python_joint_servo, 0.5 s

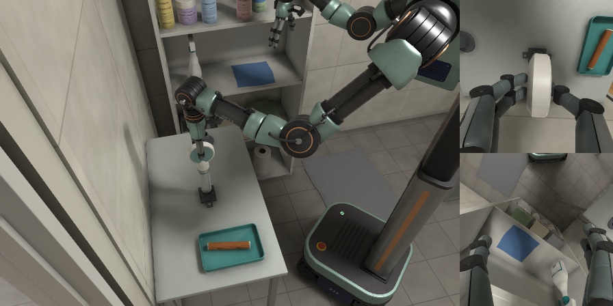R joints 43 -12 72 -10 -115 -86, 605 -141 332, 0 0 -100, 0 100 0, 126, tips 0 -75 146, 12 74 147, -12 74 147. L joints 26 33 73 30 -102 -50, 528 480 246, 0 0 -100, -76 65 0, 23, tips 0 21 145, 12 -20 146, -12 -19 146. Torso joints 919. Base. Camera -27 1001 1069, 43 -51 -74, -80 -60 -4
right.servo_j([0.747, -0.216, 1.263, -0.176, -2.015, -1.499])
right.gripper.move(0.126)
right.move_thumb(0.000, -0.075, 0.146)
right.move_index(0.012, 0.074, 0.147)
right.move_middle(-0.012, 0.074, 0.147)
left.servo_j([0.461, 0.579, 1.281, 0.524, -1.777, -0.871])
left.gripper.move(0.023)
left.move_thumb(0.000, 0.021, 0.145)
left.move_index(0.012, -0.020, 0.146)
left.move_middle(-0.012, -0.019, 0.146)
torso.move(0.919)
base.move(0.000, 0.000, 0.000)

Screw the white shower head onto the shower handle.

left.servo_j([0.665, 0.480, 1.018, 0.386, -1.644, -0.676])
left.gripper.move(0.091)
left.move_thumb(0.000, 0.063, 0.143)
left.move_index(0.012, -0.052, 0.147)
left.move_middle(-0.012, -0.052, 0.147)
